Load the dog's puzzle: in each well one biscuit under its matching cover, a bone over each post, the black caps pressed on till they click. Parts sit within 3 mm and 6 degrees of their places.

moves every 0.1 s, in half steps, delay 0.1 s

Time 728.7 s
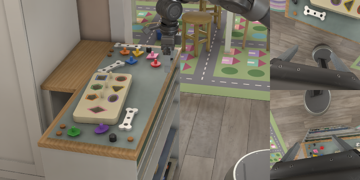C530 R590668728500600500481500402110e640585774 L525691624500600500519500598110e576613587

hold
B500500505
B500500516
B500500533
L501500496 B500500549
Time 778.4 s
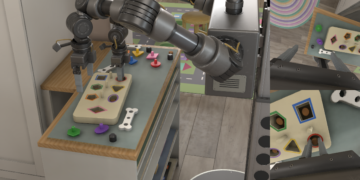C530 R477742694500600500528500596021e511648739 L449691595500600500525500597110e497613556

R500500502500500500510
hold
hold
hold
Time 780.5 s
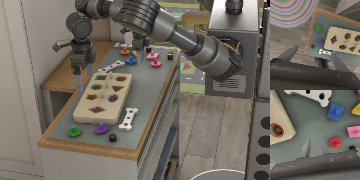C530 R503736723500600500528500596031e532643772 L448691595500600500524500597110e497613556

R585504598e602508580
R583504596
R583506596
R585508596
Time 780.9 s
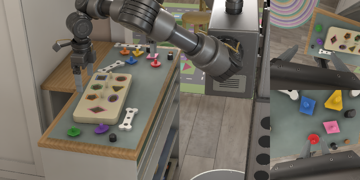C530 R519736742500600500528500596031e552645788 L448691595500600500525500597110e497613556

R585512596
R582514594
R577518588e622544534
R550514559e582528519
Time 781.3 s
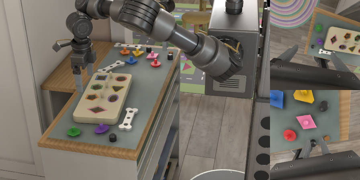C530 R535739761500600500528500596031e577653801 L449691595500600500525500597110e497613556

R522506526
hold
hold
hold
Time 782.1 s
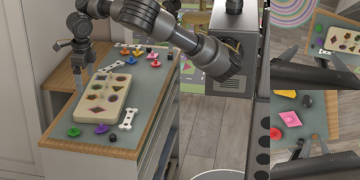C530 R541741768500600500528500596031e587657803 L449690595500600500524500597110e497613556

R498534500
R500516500
hold
hold
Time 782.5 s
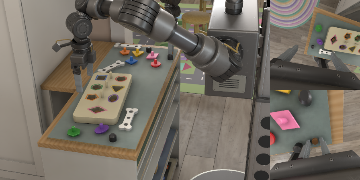C530 R541749768500600500528500596031e585660803 L448691595500600500525500597110e497613556

R500500500
hold
R500500500500500500486
hold
hold
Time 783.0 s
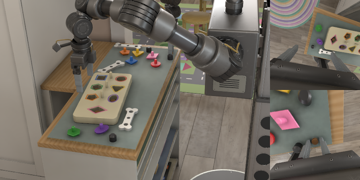C530 R541749768500600500528500596031e585660803 L448691595500600500524500597110e497613556

hold
hold
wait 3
R500478500
R497456497
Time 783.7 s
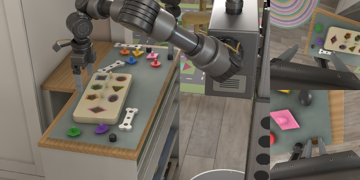C530 R541749768500600500528500596021e585660803 L449691595500600500524500597110e497613556

R482432475
R464426447e442440480
R443440420e402430466
R432464404e379438453
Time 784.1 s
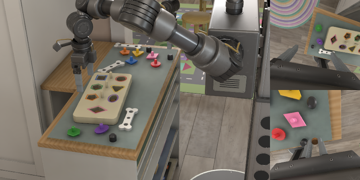C530 R538738764500600500528500596021e582653802 L449690595500600500524500597110e497613556

R426486398e369456443
R426494396e370466432
R426500396e377476427
R426500396e386482421
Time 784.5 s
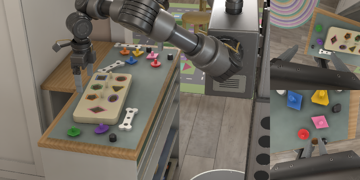C530 R524733745501600501528499596021e557643791 L448691595500600500524500597110e497613556

R423500394e391490415
R424500396e403488413
R425500394
R426500396
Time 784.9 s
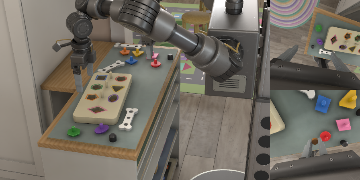C530 R510733725501600500528499596021e536640774 L448691595500600500524500597110e497613556

R426500396
R426502396
R426504396
R426504398e447504391
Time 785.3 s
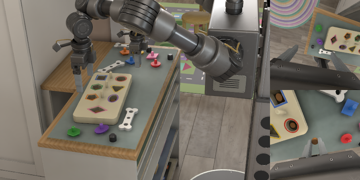C530 R496733705501600500528500596021e520641755 L449691595500600500524500597110e497613556

R426506396
R426510398
R431520403
R438526415
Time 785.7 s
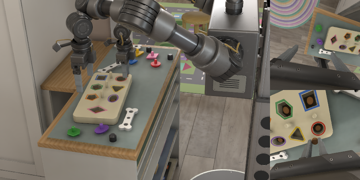C530 R482735684501600500528499596021e511643733 L449691595500600500524500597110e497613556

R462534447
R483534479
R498522500
R501508504
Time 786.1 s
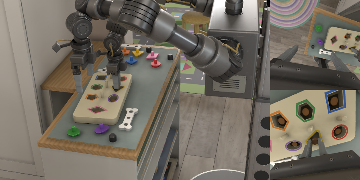C530 R473741672501600500528499596021e507648719 L448691595500600500524500597110e497613556

hold
hold
hold
R500500502500500500510
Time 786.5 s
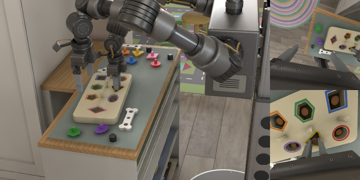C530 R473742673500600500528500596021e506649719 L449691595500600500525500597110e497613556

hold
hold
hold
hold
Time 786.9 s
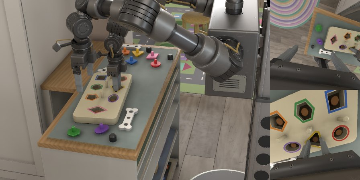C530 R473742673500600500528500596031e506649719 L449691595500600500524500597110e497613556

hold
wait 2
R500484500
R505468505
R527464537
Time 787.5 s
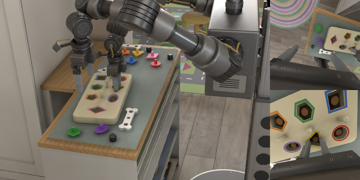C530 R473741673500600500528500596031e507649719 L448691595500600500524500597110e497613556

R553476574
R569486599e533472613
R574492604
R576494602
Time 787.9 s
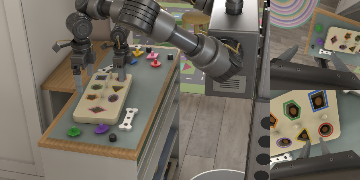C530 R481736684500600500528500596031e510644733 L448691595500600500524500597110e497613556

R576498602
R573498601
R576502602
R576502602
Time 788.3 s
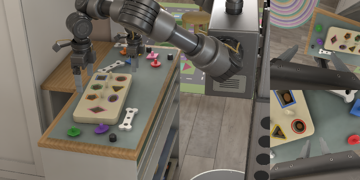C530 R495735704500600500528500596031e520642755 L448691595500600500524500597110e497613556

R576504602e576498596
R573504601
R571508597
R561510583
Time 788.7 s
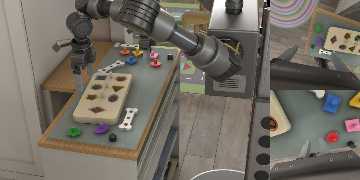C530 R510736723500600500528500596031e534642774 L448691595500600500525500597110e497613556

R547510565
R526506535
R509504514
hold
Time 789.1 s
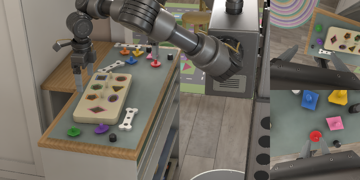C530 R519738737500600500528500596031e547645785 L449690595500600500525500597110e497613556

hold
hold
R502522500
R502542500
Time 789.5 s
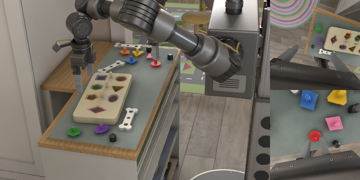C530 R519738737500600500528500596031e547645786 L448691595500600500524500597110e497613556

R500546498
R498532498
R500516498
R500506500
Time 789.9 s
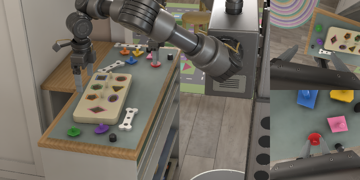C530 R519745737500600500528500596031e545651785 L448691595500600500524500597110e497613556

hold
hold
hold
R502500500500500500476
R502498500e500492498
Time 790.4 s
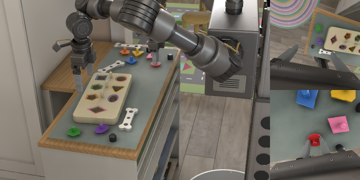C530 R519746737500600500528500596031e544651786 L448691595500600500524500597110e497613556

hold
hold
hold
hold
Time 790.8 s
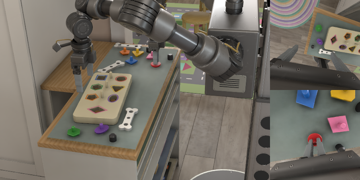C530 R520746737500600500528500596013e544650785 L448691595500600500525500597110e497613556

hold
R500500500
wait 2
R500480500
R495458495
R474442473
R449446446
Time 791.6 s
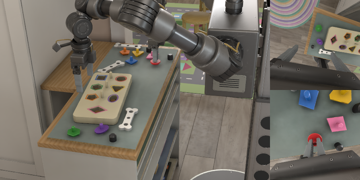C530 R519741736500600500528500596013e545648785 L448691595500600500524500597110e497613556

R428456426
R418468418e427470418
R418478418e430476415
R418484418
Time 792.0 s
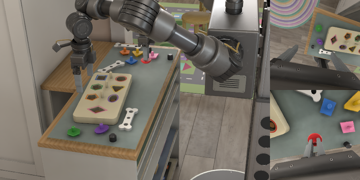C530 R505733722501600500528499596013e535641774 L448691595500600500524500597110e497613556

R420490417
R420496417
R418502418
R421508419
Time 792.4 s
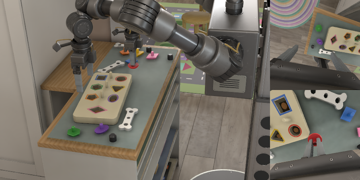C530 R490731707501600500528500596013e522639757 L449691595500600500524500597110e497613556

R434514433
R450518450
R472514473
hold
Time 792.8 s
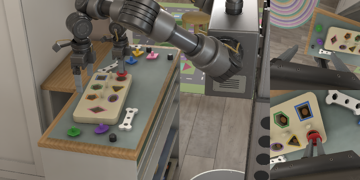C530 R478734694501600500528500596013e513643741 L448691595500600500524500597110e497613556

hold
hold
hold
R500510500
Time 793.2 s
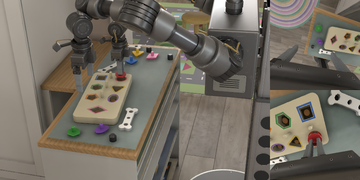C530 R477734694500600500528500596013e512643739 L449691595500600500525500597110e497613556

R502520500e498506498
R502524500
R502520500
R500514500
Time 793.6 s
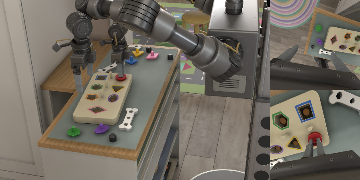C530 R478738694500600500528500596013e512644739 L448691595500600500524500597110e497613556

R500512502
hold
hold
R500500500
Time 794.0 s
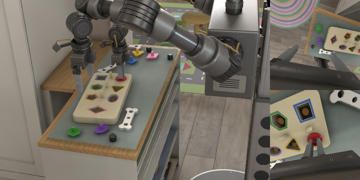C530 R478740694500600500528500596013e511646739 L448691595500600500524500597110e497613556

hold
hold
R500500500500500500518
hold
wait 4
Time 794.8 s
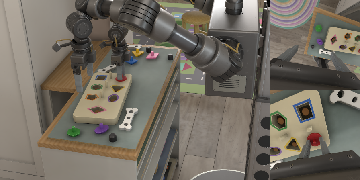C530 R478740694500600500528500596031e511646739 L448691595500600500524500597110e497613556

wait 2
R500472500
R503446505
R523440538
R547460574500498500500
R561480601
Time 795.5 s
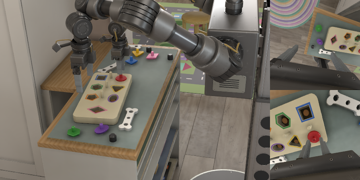C530 R479732696500600500528500596031e514641741 L448691595500600500525500597110e497613556

R565492609500498500500e562486603
R564502605500498500500e565494598
R564504603e570498595
R564508603500498498500e574506592
